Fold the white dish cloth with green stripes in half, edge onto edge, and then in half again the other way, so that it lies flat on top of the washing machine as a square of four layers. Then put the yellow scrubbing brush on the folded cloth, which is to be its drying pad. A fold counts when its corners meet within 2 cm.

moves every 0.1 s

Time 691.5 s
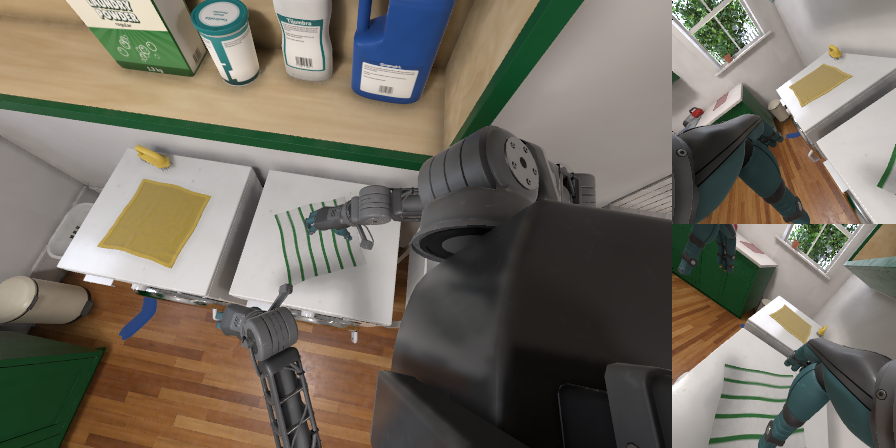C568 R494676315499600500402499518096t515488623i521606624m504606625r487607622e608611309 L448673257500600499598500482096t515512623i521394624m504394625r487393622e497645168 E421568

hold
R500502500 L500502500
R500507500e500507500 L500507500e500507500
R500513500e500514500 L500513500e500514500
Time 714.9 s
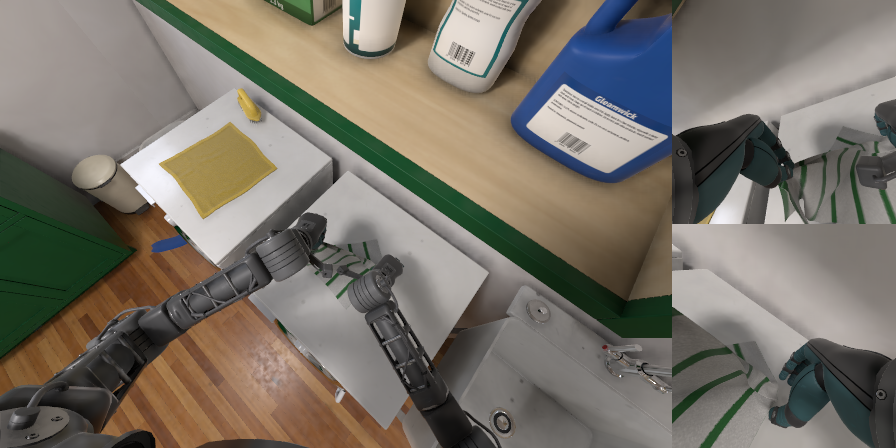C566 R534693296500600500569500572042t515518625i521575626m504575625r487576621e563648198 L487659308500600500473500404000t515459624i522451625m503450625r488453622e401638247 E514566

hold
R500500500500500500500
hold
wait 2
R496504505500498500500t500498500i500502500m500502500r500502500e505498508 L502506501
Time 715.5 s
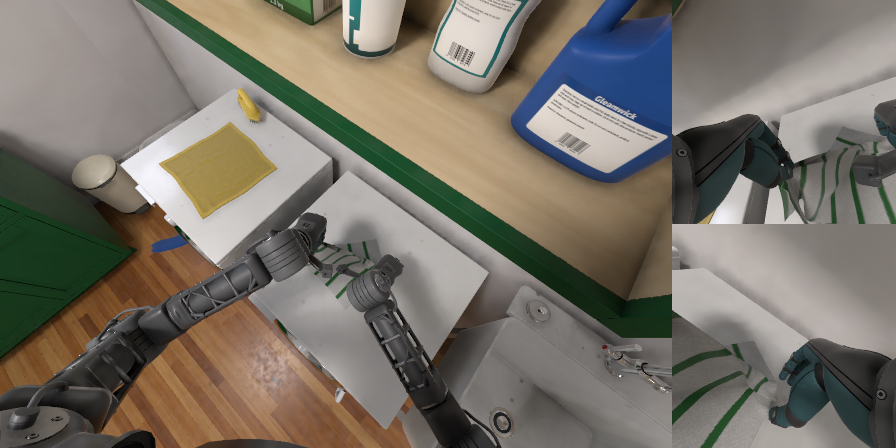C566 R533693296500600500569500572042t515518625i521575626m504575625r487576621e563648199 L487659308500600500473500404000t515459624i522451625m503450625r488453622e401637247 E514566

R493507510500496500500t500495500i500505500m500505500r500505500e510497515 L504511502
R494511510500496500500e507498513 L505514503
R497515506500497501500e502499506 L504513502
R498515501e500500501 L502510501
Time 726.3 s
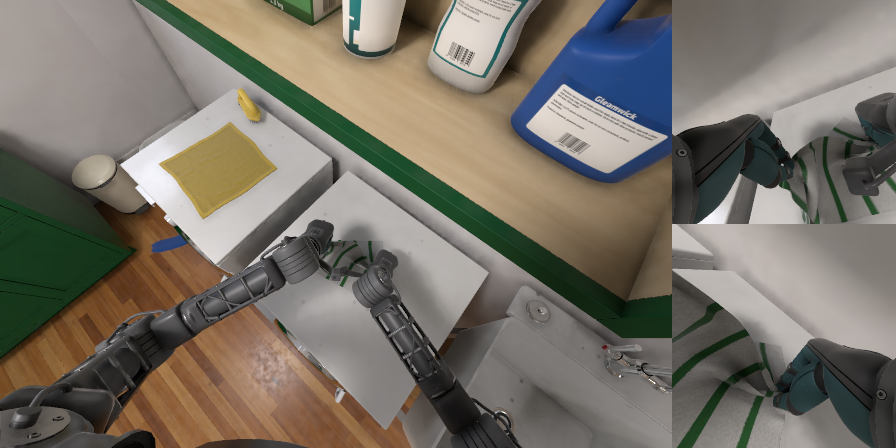C566 R533701302499600500555500583000t515535625i521551626m505550625r487547622e569647204 L492672309500600500473500404000t515459624i522451625m503450625r488453622e404639245 E514566

L504510499
L501504499
hold
L500500500
Rt502520493i499489496m500496498r500501500
Rt500505499i500504501m499510502r498512503
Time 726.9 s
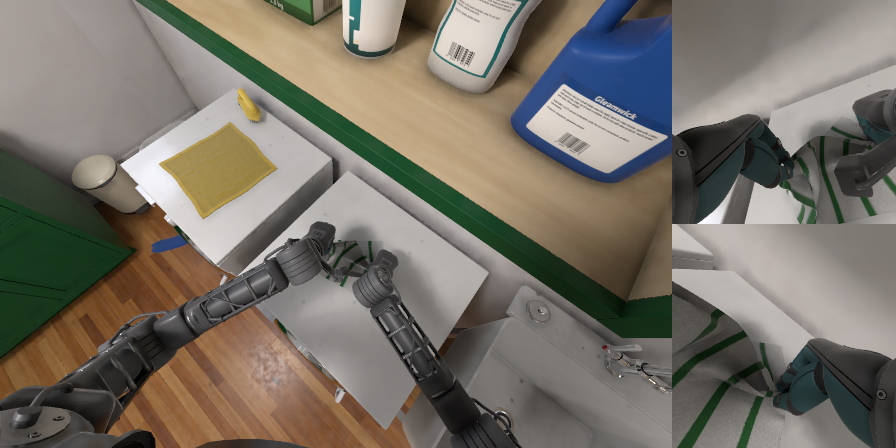C566 R533701302499600500555500583000t515535625i521551626m505550625r487547622e569647204 L492674309500600500473500404000t515459624i522451625m503450625r488453622e405640244 E514566

Rt500475502i501533503m499537504r497534505
Rt500457500i500547501m499549502r499552501
Rt501452497i500552496m500551498r501545497
Rt500468495i499541491m500541495r503527495
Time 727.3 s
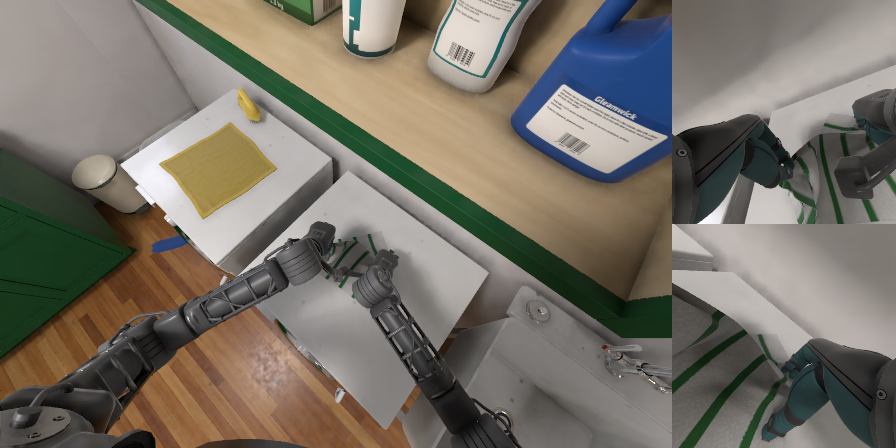C566 R533700302500600501555500583089t515494625i521597627m504598626r486599624e569647203 L492674309500600500473500404000t515459624i522451625m503450625r488453622e405640244 E514566

R501506498t500488497i499524492m501529494r502512496
Ri500507497m501517495
R500502499500500500500i500498501m500507497
R500503500m500496501r500501500
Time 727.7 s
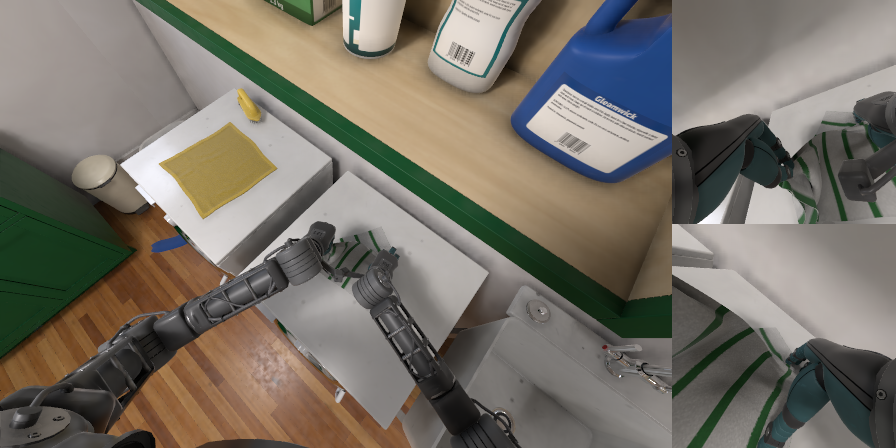C566 R533702302500600500555500583096t515486623i521609623m505620621r487607621e569647203 L492673309500600500473500404000t515459624i522451625m503450625r488453622e405640245 E514566

R500504500t500502501m499489504
R500506499i501497501m500488504
Ri501497501m500490503
R499507497t501504501m500490503
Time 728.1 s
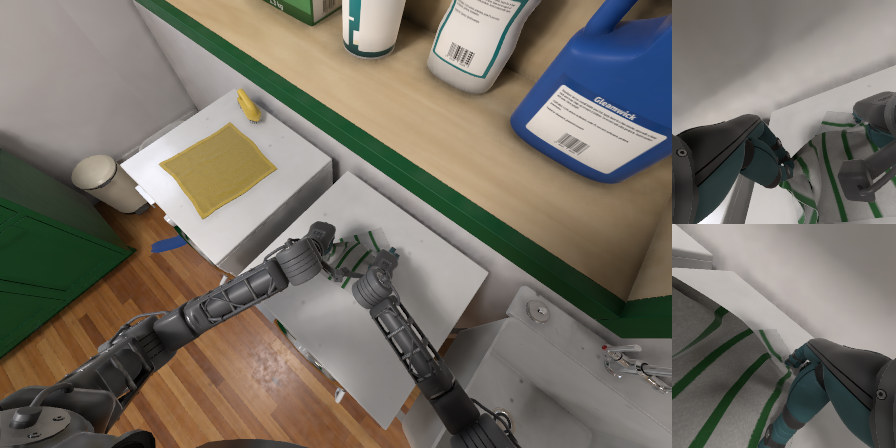C566 R533702302500600502555499583096t515485622i521606624m504613623r487607621e569647203 L492674309500600500473500404000t515459624i522451625m503450625r488453622e405640244 E514566

R499508497t501505502m500489503
Rt501506502m500488503
R499508496498500500500i501498501m500487504
Rt501507502m500487503
